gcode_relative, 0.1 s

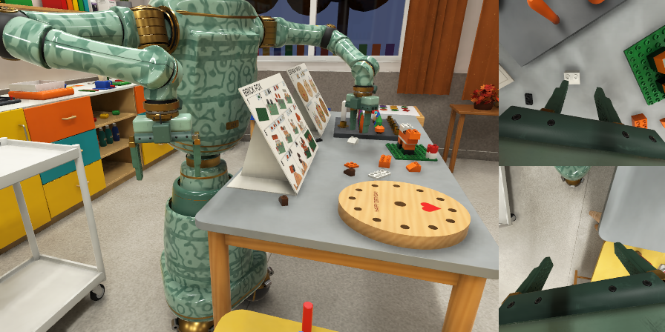R 334 -388 852, -1 0 -100, 68 74 0, 110. L 421 399 804, 0 1 -100, 96 -28 -1, 47. Base. Camera 896 -775 1110, -61 71 -35, 76 65 -1

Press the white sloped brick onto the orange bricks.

T2 G91 G1 X-5.6 Y1.3 Z-4.0 A0.0 B0.0 C4.4 S47.3
